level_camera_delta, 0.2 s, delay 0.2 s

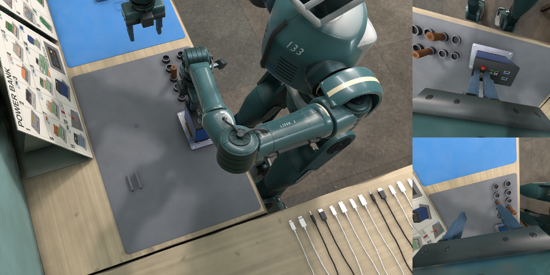R -107 1248 1001, 1 100 0, 94 -1 35, 70. L 35 1325 816, 0 100 0, 35 0 -94, 10. Base. Camera 1432, 5 88 47, 100 -6 0

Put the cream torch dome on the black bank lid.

R500500500 L500498500500500500491
